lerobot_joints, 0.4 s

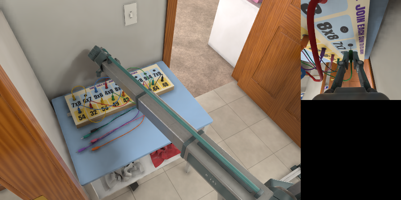R joints 39 88 260 261 -33 -100 108, 703 -680 85, -49 -29 -82, 51 -86 0, 11. Torso joints 574. Base. Camera 378 222 1030, 11 -62 -78, -98 -20 2
{"j1.pos": 38.7, "j2.pos": 88.1, "j3.pos": 260.2, "j4.pos": 261.3, "j5.pos": -32.9, "j6.pos": -100.2, "j7.pos": 108.4, "grip.pos": 12, "t1.pos": 573.6, "forward.pos": 0.0, "left.pos": 0.0, "turn_left.pos": 0.0}

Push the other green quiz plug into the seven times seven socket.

{"j1.pos": 38.7, "j2.pos": 87.4, "j3.pos": 260.3, "j4.pos": 261.3, "j5.pos": -32.8, "j6.pos": -99.6, "j7.pos": 108.8, "grip.pos": 0, "t1.pos": 573.6, "forward.pos": 0.0, "left.pos": 0.0, "turn_left.pos": 0.0}
